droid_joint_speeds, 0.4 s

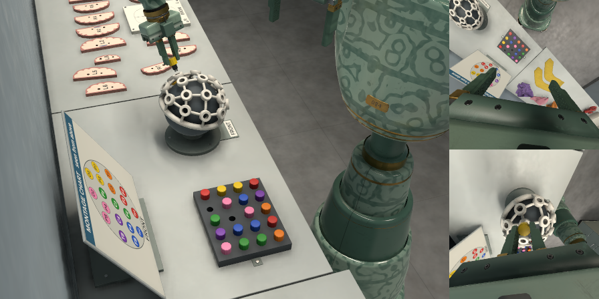R joints 36 93 -66 83 137 -78 -77, 278 -569 1047, -4 30 -95, -98 16 9, 23. L joints 130 -6 -102 63 -88 116 -152, 405 -74 1413, 0 0 -100, 0 100 0, 110. Torso joints 510. Base. Camera 1180 427 1959, -55 -48 -69, -67 74 2

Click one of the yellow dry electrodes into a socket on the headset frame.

[0.00, -0.05, 0.01, -0.02, -0.03, -0.02, 0.04, 0.89, 0.00, 0.00, 0.00, 0.00, 0.00, 0.00, 0.00, 0.00, 0.000, 0.000, 0.000, 0.000]
